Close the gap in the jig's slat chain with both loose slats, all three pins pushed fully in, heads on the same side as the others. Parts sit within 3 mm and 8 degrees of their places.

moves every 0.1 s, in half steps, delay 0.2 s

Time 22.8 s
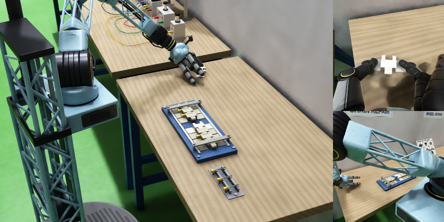C533 R532779769576565494494497400056t500459676i530625657m500539678r470624657e403653741

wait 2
Rt500504500m500496500
Rt500507500m500494500
Rt500510500
Rt500505500m500494500
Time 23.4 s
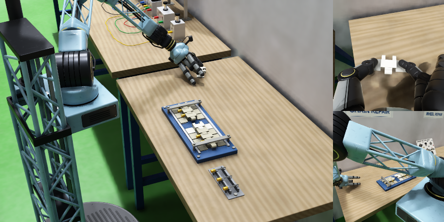C533 R532779769576565494494498400054t500460676i530625657m500537678r470624657e403653741

Rt500505500m500499500
Rt500505499i500499501m500491498
Rt500515496i500495504m500475492r500497503
Rt500524491i500493506m500462484r500492506
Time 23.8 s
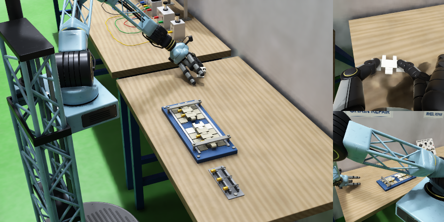C533 R532779769576565494494498400044t500466676i530625657m500533679r470624657e403653741

Rt500521493i500493506m500468487r500492507
Rt500520494i500492506m500471490r500489508
R500502500t500517495i500492506m500474491r500491507
Rt500516495i500492506m500476492r500491506
